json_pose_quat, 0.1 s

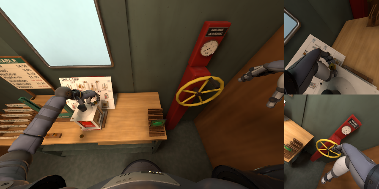R 330 -400 532, 0 0 -100, 100 0 0, 96, tips 15 -12 123, 21 106 124, 4 106 125, -13 107 122, -28 104 102. L 552 323 195, -1 0 -100, -83 56 1, 24, tips 17 -27 124, 24 -65 125, 6 -66 125, -10 -40 62, -22 -40 56. Base. Camera 128 -4 769, 65 -3 -76, -5 -100 0
{"right": {"position": [0.330, -0.400, 0.532], "rotation": [0.001, -0.707, -0.707, 0.000], "gripper": 0.096, "thumb": [0.015, -0.012, 0.123], "index": [0.021, 0.106, 0.124], "middle": [0.004, 0.106, 0.125], "ring": [-0.013, 0.107, 0.122], "little": [-0.028, 0.104, 0.102]}, "left": {"position": [0.552, 0.323, 0.195], "rotation": [0.004, 0.468, -0.884, -0.001], "gripper": 0.024, "thumb": [0.017, -0.027, 0.124], "index": [0.024, -0.065, 0.125], "middle": [0.006, -0.066, 0.125], "ring": [-0.010, -0.040, 0.062], "little": [-0.022, -0.040, 0.056]}, "base": [0.000, 0.000, 0.000]}

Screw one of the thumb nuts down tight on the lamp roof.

{"right": {"rotation": [0.000, -0.707, -0.707, 0.000]}, "left": {"position": [0.552, 0.324, 0.195], "rotation": [0.004, 0.661, -0.750, 0.000], "thumb": [0.015, -0.025, 0.124], "index": [0.024, -0.066, 0.125], "middle": [0.006, -0.067, 0.125], "ring": [-0.010, -0.040, 0.066], "little": [-0.021, -0.039, 0.059]}}
